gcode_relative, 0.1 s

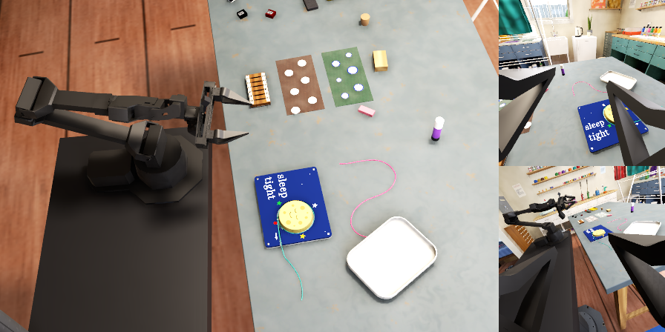R 269 -154 1061, 12 99 -8, 99 -12 -3, 66. L 301 430 1078, 98 -16 -9, -18 -94 -30, 66. Camera 404 -416 2197, -7 54 -84, 99 -3 -11

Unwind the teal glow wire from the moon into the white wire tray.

T2 G91 G1 X0.1 Y0.3 Z0.5 A-0.1 B-0.1 C0.1 S66.0
